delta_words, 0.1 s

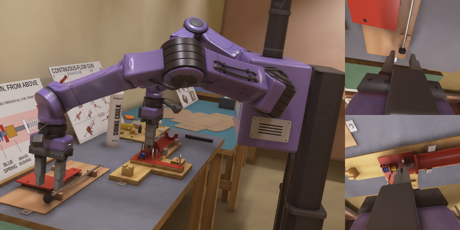R -31 413 1459, 0 100 0, 28 0 96, 4. L -260 430 1043, 0 100 0, 96 0 -28, 41. Base. Camera 492, 2 21 98, 99 -12 0

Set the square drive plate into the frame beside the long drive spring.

R right 1 down 3 away 2 close 4 L right 0 B500500500
